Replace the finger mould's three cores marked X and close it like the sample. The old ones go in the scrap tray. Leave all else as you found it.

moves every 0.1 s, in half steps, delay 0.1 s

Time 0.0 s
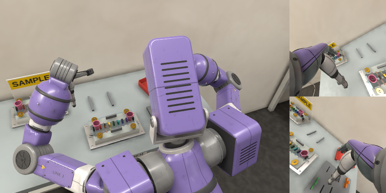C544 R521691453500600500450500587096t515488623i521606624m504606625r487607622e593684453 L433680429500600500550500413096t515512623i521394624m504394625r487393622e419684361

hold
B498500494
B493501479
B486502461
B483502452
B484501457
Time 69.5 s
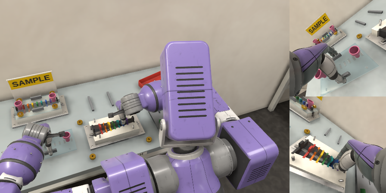C544 R483725437501600500468501595004t515533625i516559625m507545563r490543555e561679442 L409730407500600500537500407082t515501624i523404625m506404625r490457556e417675309

hold
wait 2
R502502499t501506498i501494498
Rt500499500i500499500
Ri500501500
R500500500t500499500i500502500
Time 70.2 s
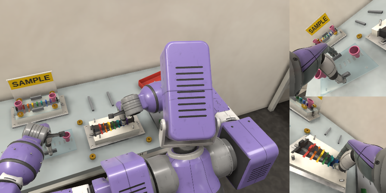C544 R483726437501600500468501595006t515531625i516560626m507545563r490543555e561679442 L409730407500600500537500407082t515501624i523404625m506404625r490457556e417675309

Rt500498500i500502500
R496500497t500497500i499503500e497492499
R482498492500498500500t500495500i499505500m500499504r500498504
R464498486i499505500r500497506
R454500480499498503500t500498500m500499508r500497507
R457500481r500499506
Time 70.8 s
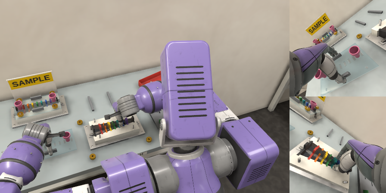C544 R478726435501600500467501594014t515526625i515566626m507544566r490541560e557678441 L409730407500600500537500407082t515501624i523404625m506404625r490457556e417675309

R474500487r500500504
R491500496m499500502r500500503
Rm499500502
Rm500500502r500500501
Rm500500502
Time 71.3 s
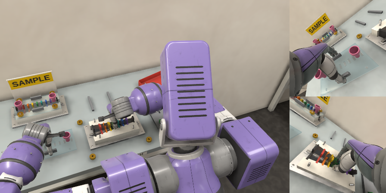C544 R474726433500600499467501594014t515526625i515567626m506543573r490540566e552679439 L409730407500600500537500407082t515501624i523404625m506404625r490457556e417675309

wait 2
Rt500506500i500494500
hold
Rt500506500i501494500
R498500501t500505500i501493500
Rt500505500i501494500
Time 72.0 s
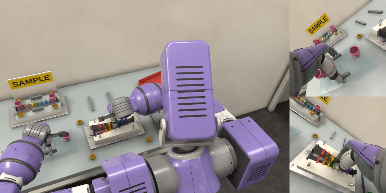C544 R474726433500600499467501594006t515532625i516562626m506543574r490540566e552679439 L409730407500600500537500407082t515501624i523404625m506404625r490457556e417675309

R500500500t500503499i500496499
Rt501508497i501493497m500500499r500501499
Rt502512496i502489496m500500497r500500497
R500492500t501512496i502489496
R500474500t501513496i502488496m500500497r500500497
R500458500m500500497r500500497
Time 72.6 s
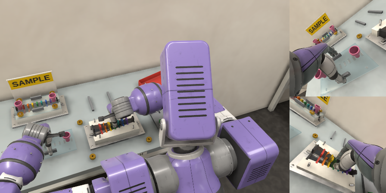C544 R473725433500600499467501594003t515533624i516560626m506543572r490540564e552679439 L409730407500600500537500407082t515501624i523404625m506404625r490457556e417675309

R500446500m500500497e501464502
R509440511501498502500m500500497r500500497
R523434528500498504500
R542448550498500508500m500500497r500501497
R558474571495500512500
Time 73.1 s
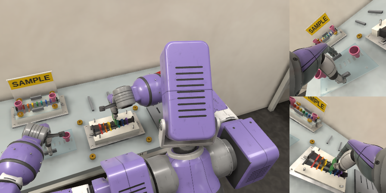C544 R475712436499600500466500594003t515534624i516559626m506543568r490540559e555671440 L409730407500600500537500407082t515501624i523404625m506404625r490457556e417675309

R569494585493498513500m500500497r500501498
R573500590494498515500e617516517
R575500589494498515500e617514508
R574500587494500515500t502512497m500501498r500501499e607518499
R575502589494500515500e599520493
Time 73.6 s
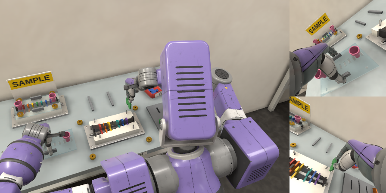C544 R492708456487599495465500594003t515534624i516559626m506544564r490542557e581674445 L409730407500600500537500407082t515501624i523404625m506404625r490457556e417675309

R574500591494498515500e593518487
R573500590494498515500e582514483
R572500588494498515500
R573502585494500515500
R575500589495500516500
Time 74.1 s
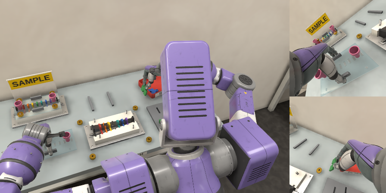C544 R510708479475596489464501593004t515534625i516559626m506545562r490542556e603678442 L409730407500600500537500407082t515501624i523404625m506404625r490457556e417675309

R572502588495500516500
R572504588495498516500
R568524581495498512500
R557552569497500506500e506518494
R540570551e502522495
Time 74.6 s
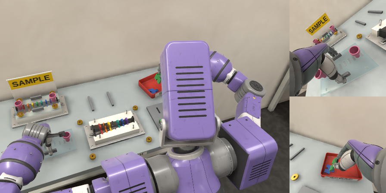C544 R528710501462591484462500593004t516534625i516559626m506545562r490542556e612682438 L409730407500600500537500407082t515501624i523404625m506404625r490457556e417675309

R528572533e498524497
R513560515
R503548505
R500536500
hold
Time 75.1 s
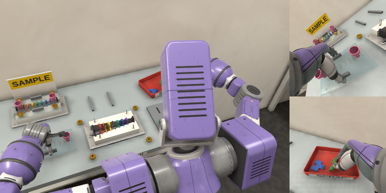C544 R535726509461591484463501593004t516534625i516559626m506545562r490542556e612688437 L409730407500600500537500407082t515501624i523404625m506404625r490457556e417675309

hold
hold
hold
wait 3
R500502500t501506498i501494498
Rt500501500i500499500
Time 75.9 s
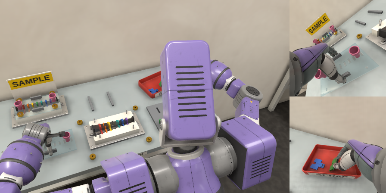C544 R535728509461591484463500593004t516534625i516559626m506545562r490542556e612689437 L409730407500600500537500407082t515501624i523404625m506404625r490457556e417675309

Rt500499500i500501500
Rt500498500i500501500
R500498500t500498500i500502500
R500494500t500497500i499503500
R503478501t500494500i499507500m500499504r500499504
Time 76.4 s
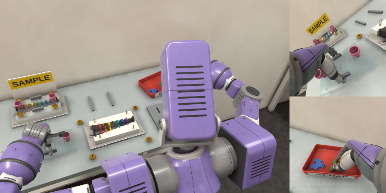C544 R535728509461591484463501593008t515531625i516562626m506545562r490542556e612689437 L409730407500600500537500407082t515501624i523404625m506404625r490457556e417675309

R503460496r500499505
R501448469503500496500i500504499m500499508r500499505
R497450437506500490500m500500505r500499505
R492466408506502485500m500500503r500499505
R486486393505502481500m500500502e537478484
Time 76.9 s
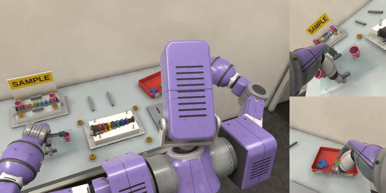C544 R535718501465593487463499593016t515525625i515569625m506543570r490541563e616685436 L409730407500600500537500407082t515501624i523404625m506404625r490457556e417675309

R483498384505502481500m500500502
R484500383507502480500m500500502r500500501
R485500384505502481500m500500502
R483500384504500479500m500500502
R483500384504500479500e474490515
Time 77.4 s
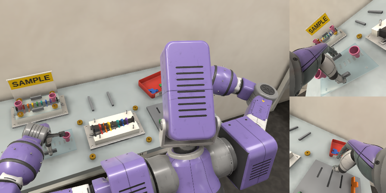C544 R532717472481598494466499594016t515525625i515569625m507543573r490540566e623682433 L409730407500600500537500407082t515501624i523404625m506404625r490457556e417675309

R483502384506502478500e460488523
R483502384506502478500e443490530
R482504391505502481500e434494533
R488512417503500485500
R494522453
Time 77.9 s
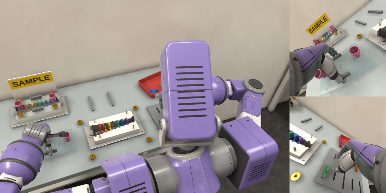C544 R528717443497600500467499594016t515525625i515569625m507543574r490540566e612680438 L409730407500600500537500407082t515501624i523404625m506404625r490457556e417675309

R497520479
R499508494499500498500
hold
hold
hold
hold
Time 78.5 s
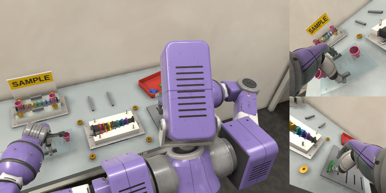C544 R528720439500600500467500594016t515525625i515569625m507543574r490540566e608681440 L409730407500600500537500407082t515501624i523404625m506404625r490457556e417675309

hold
R499514498
R499530498
R499538498
R498536501
R500522500
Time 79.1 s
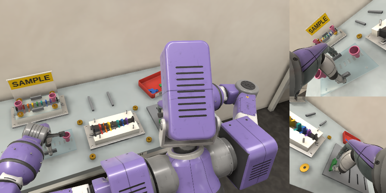C544 R528726439500600500467500594016t515525625i515569625m507543574r490540566e608684440 L409730407500600500537500407082t515501624i523404625m506404625r490457556e417675309

hold
hold
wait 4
Rt500507499i500496500
R499500503
hold
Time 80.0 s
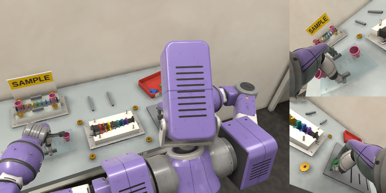C544 R528728439500600500467500594012t515528624i516567625m507543574r490540566e608686439 L409730407500600500537500407082t515501624i523404625m506404625r490457556e417675309

Rt500503500i500496500
Rt500502500
Rt500503500i500496500
Rt500503500i500496500
Rt500499500i500496500
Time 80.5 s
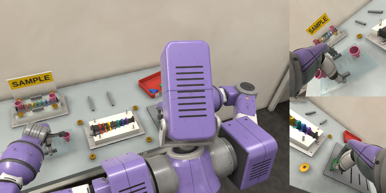C544 R527728439500600500467500594005t515533624i516562625m507543574r490540566e608686439 L409730407500600500537500407082t515501624i523404625m506404625r490457556e417675309

R500494500t500502499i500498499
R500480500t501507498i501495498m500501499r500500498
R500464500t501512497i501492497m500500497r500500497
R500448500i502491497e494466506
R490432499i501490497m500500497r500500497e485456511
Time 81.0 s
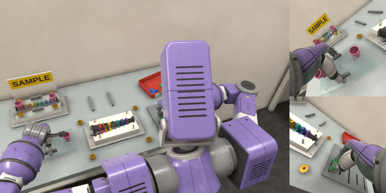C544 R528723439500600500467500594003t516534624i516561625m507544572r490540564e608684440 L409730407500600500537500407082t515501624i523404625m506404625r490457556e417675309

R473420497m500500497r500500497e460448515
R444432495i501490497m500500497e433440519
R412462490m500500497r500500497e403438520
R390490488e386446514
R385500487m500500497r500501497e379472506
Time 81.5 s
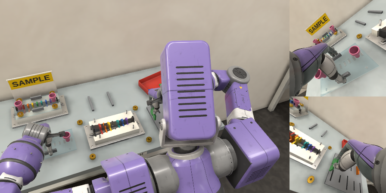C544 R514708438500600500467500594003t515534624i516560625m507544568r490540559e594670444 L409730407500600500537500407082t515501624i523404625m506404625r490457556e417675309

R385500487e382490498
R385502487m500500497r500501498e387500490
R385500487e391496481
R389502487e398496474 Lt499476500i500515501
R409512489t500510497m500501499r500502499
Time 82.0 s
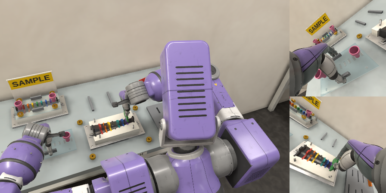C544 R484708434501600500467501594003t515534624i516560625m507544564r490542556e564666442 L409730407500600500537500407082t515501624i523404625m506404625r490457556e417675309

R444530495
R474542499
R493544499 Lt502475500
R500534500
R500518500
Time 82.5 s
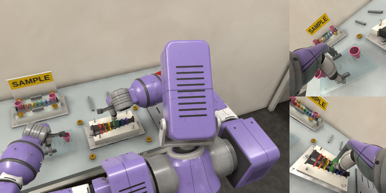C544 R473717433500600500467500594004t515534624i516560625m507545563r490544556e552669439 L409730407500600500537500407082t513501624i524404625m507404625r490457556e417675309

hold
hold
hold
Lt503475500i499514501
hold
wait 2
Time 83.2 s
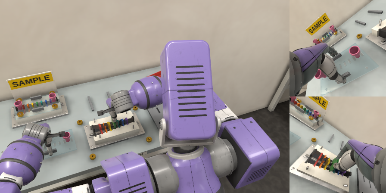C544 R473718433500600500467500594004t515534624i516560625m507545563r490544556e552671439 L409730407500600500537500407082t515501624i524404625m507404626r490457556e417675309

R501500497
R501502497
R499504498
R500506500
R500506500
